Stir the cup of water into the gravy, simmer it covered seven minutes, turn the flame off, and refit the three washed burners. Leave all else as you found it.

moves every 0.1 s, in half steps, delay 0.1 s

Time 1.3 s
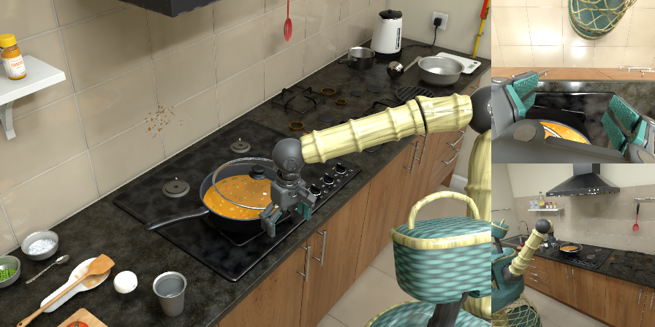C535 R524734507500600500415500447112e639643500

hold
R500496500
R500488500e500488500
R499478498e500476500
R499468498e498466501
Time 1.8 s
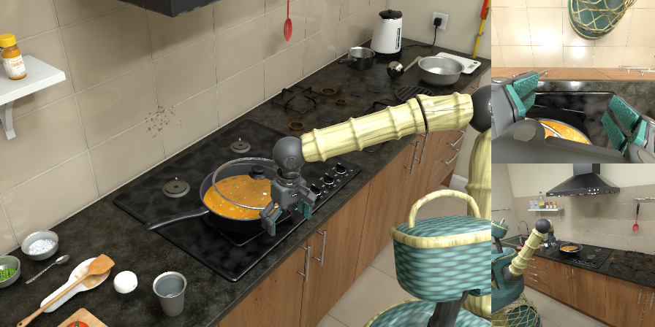C535 R524733507500600500415500447112e639643500

R500458500e500460500
R500448500e500454497
R499444498e502454496
R499452498e500456497
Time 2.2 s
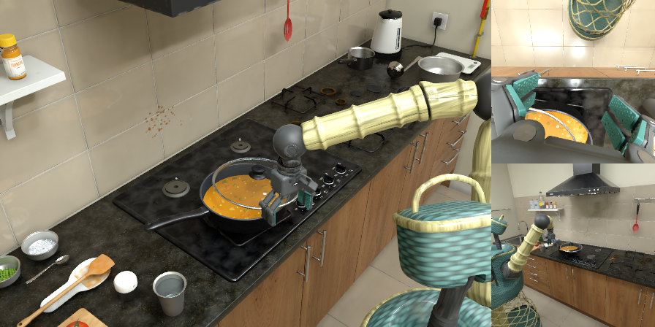C535 R524723507500600500415500447112e639634500

R500458500e500458500
R500460500e500458500
R500460500e498460501
R500460500e500460500
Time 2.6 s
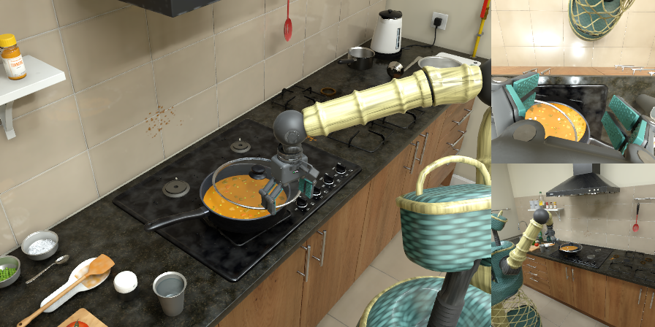C535 R524713507500600500415500447112e639625499

R500460500e500460500
R500458500e500460500
R499460498e498460501
R499460498e498460501
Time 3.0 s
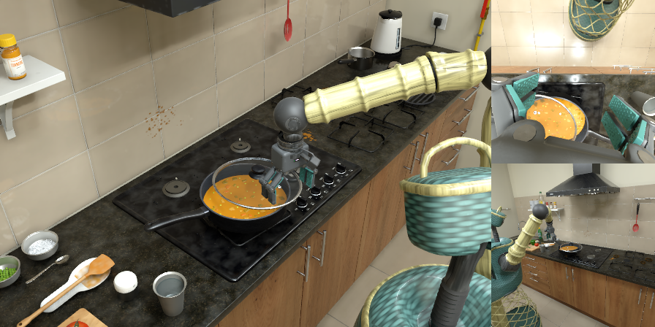C535 R524705507500600500415500447112e639616500

R500460500e500458500
R500458500e500458500
R499458498e500458500
R499460498e500458500
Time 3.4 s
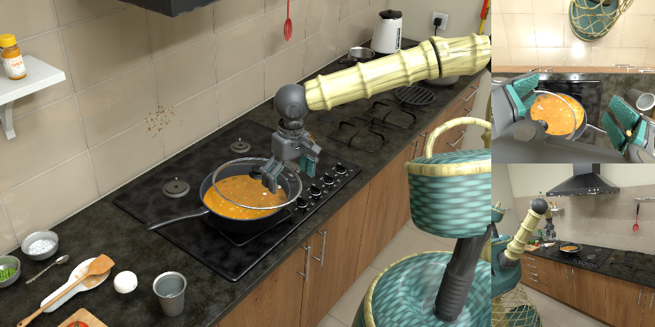C535 R524696507500600500415500447112e639607500

R500458500e500458500
R500458500e500458500
R500462500e498460501
R499472498e498462504
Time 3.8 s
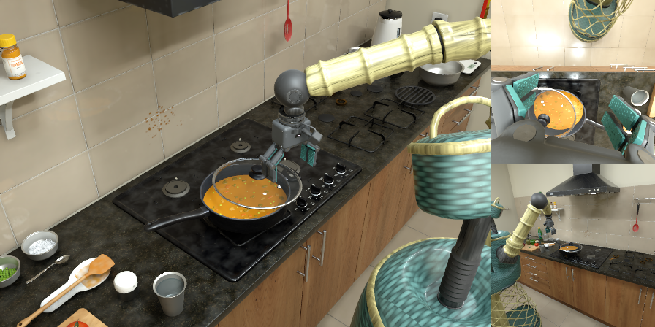C535 R524686507500600500415500447112e639598500

R499482498e498472504
hold
hold
R500498500
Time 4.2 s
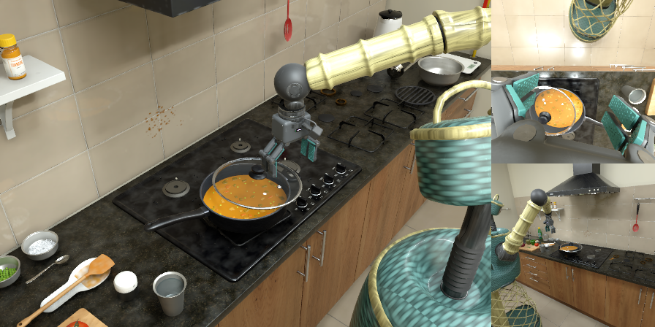C535 R524684507500600500415500447112e639592500

hold
hold
B500500501
B500500507
B500500518
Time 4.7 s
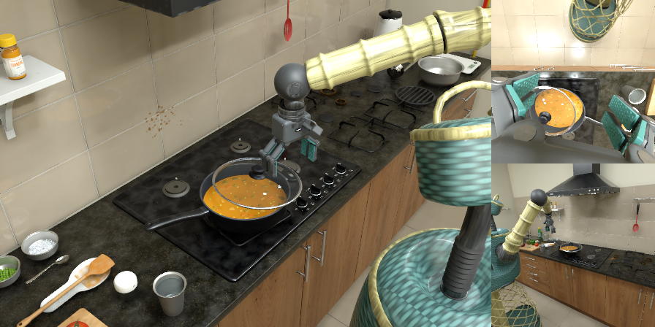C535 R524683507500600500415500447112e639592500

B500500531
R496500498 B500500544
B500500555
R496498498 B500500564
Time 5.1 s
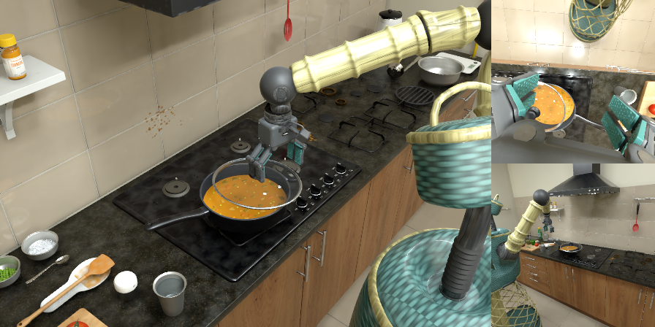C535 R516683502500600500419500441112e628592504

B500500570
R498500497 B500500575
B500500577
B500500576
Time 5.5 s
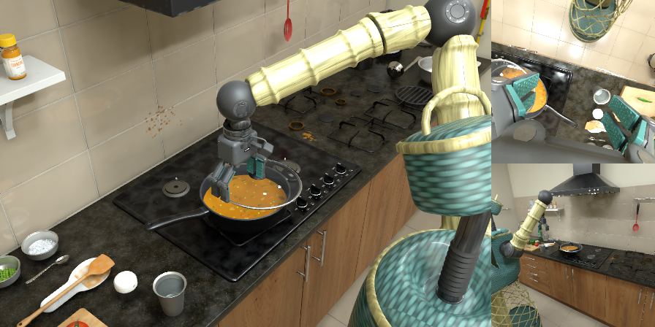C535 R489683482500600500434500425112e601592509

B500500572
B500500567
B500500559
B500500549
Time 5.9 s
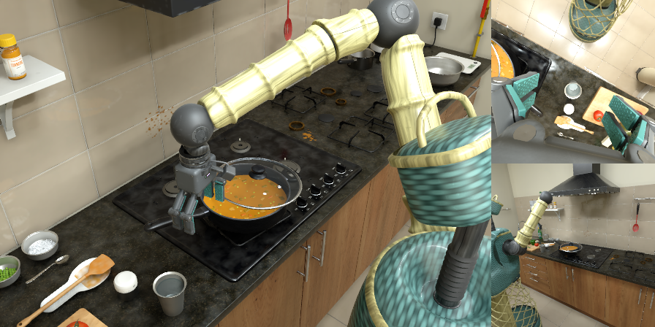C535 R470683461500600500450500413112e572592509

R501498502 B500500538
B500500526
B500500512
R502500503
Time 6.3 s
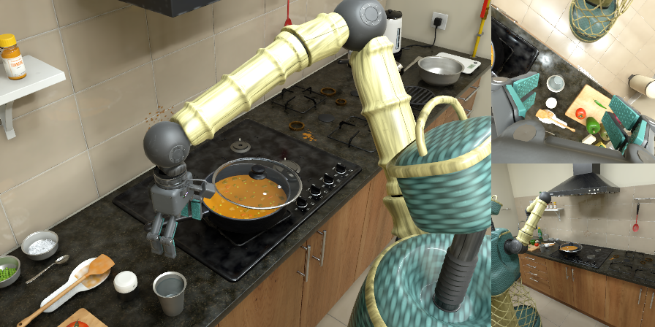C535 R459683443500600500463500407112e556592506

hold
hold
hold
R507502515
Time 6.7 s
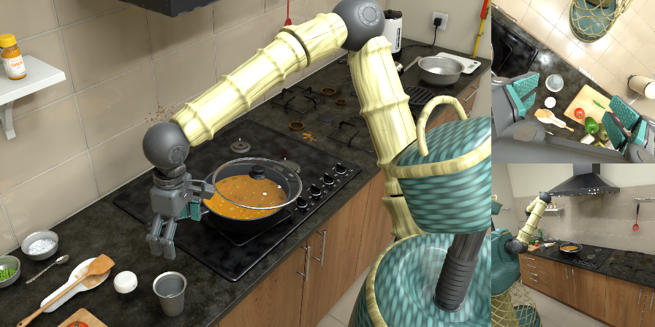C535 R459683443500600500463500407112e556592506

R516506536
R527510563498500501500e541520546
R535514587e557532562
R543518606498500501500e572542573
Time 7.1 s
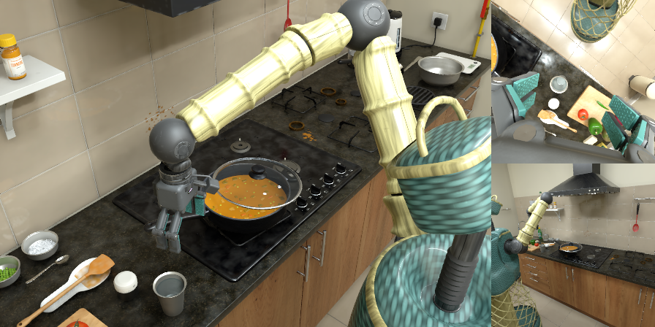C535 R461684449500600500463500407112e561594511

R546520614498500501500e581548574
R548520617e584552571
R550522619500500500500e586558567
R548520620501500502500e586564565
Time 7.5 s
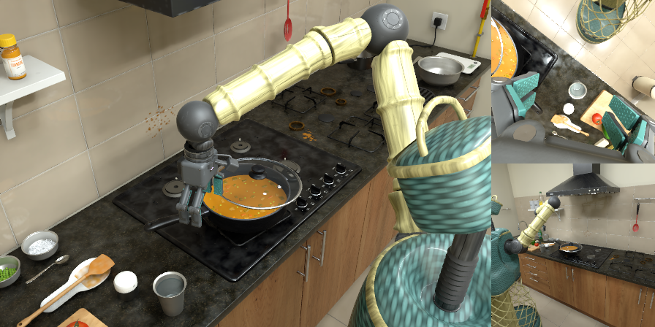C535 R472689475498600498463497407112e578605527

R549520621501500502500e585568560
R549520621500500500500e583572554
R549520621500500500500e584578549
R548520623501500502500e582580543
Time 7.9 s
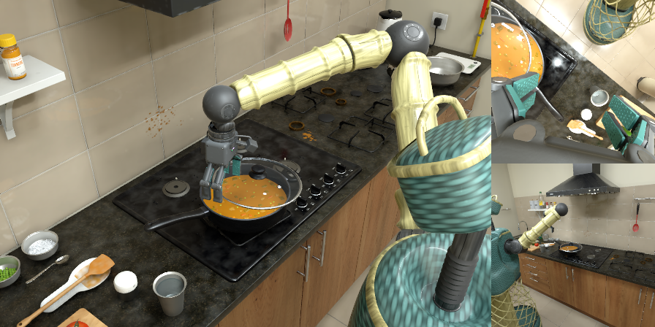C535 R483694501497600496464495407112e597621541

R548520620e575582538
R548520620500500500500e567586534
R547518621e565590531
R549518621e556600530
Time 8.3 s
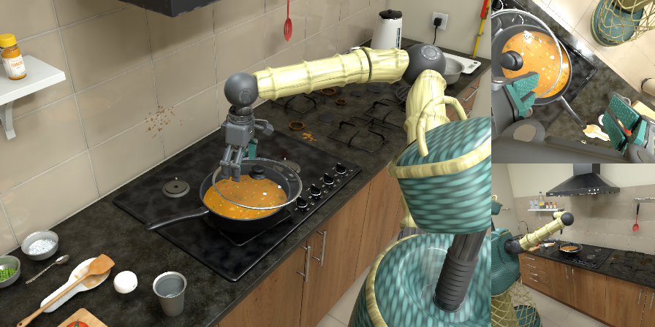C535 R493699527495600495464493407112e614640550

R548520620503500500500e549618530
R546520617501500502500e538634529
R545520612e526630523
R537520593e514602515
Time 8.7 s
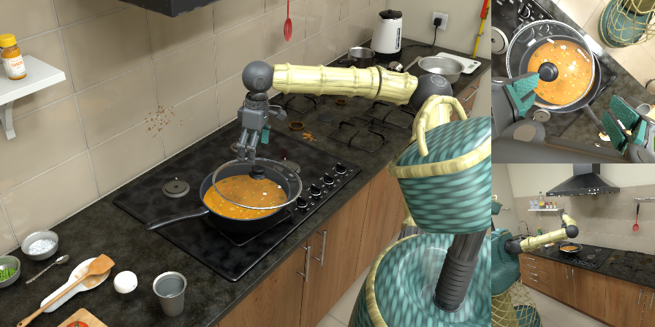C535 R503703553494600494465492407112e625666557

R529520569502502499500e511572507
R516524536e505546503
R506526511
R499516496
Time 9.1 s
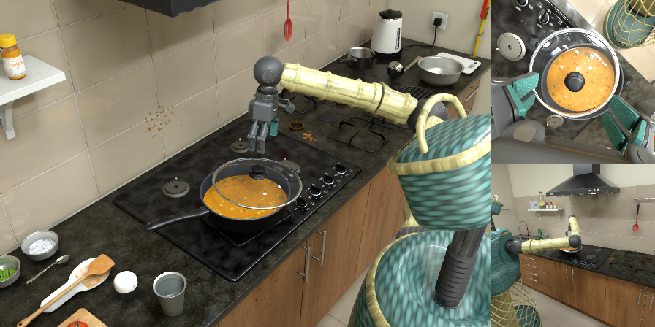C535 R510709569494600493464491407112e628684559

hold
R494494489
R494496489
hold
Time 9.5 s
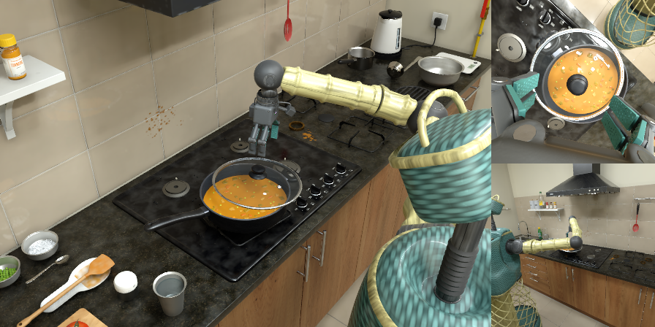C535 R510711569494600494464492407112e628683559

hold
hold
hold
hold
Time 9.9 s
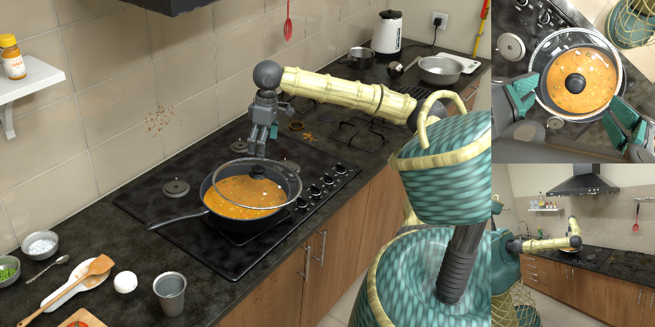C535 R510710568494600494464492407112e627683559

hold
hold
hold
R503504508
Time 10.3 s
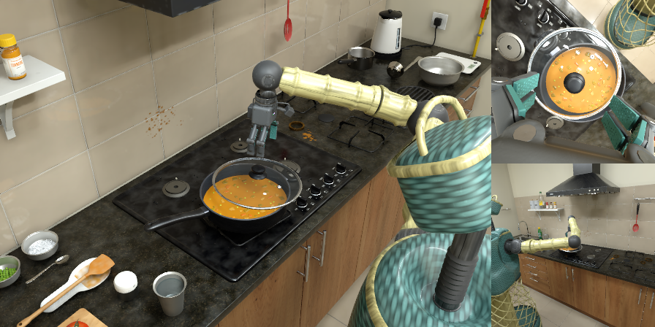C535 R509710568494600494464492407112e628685559

R503504508
R502502503
hold
hold
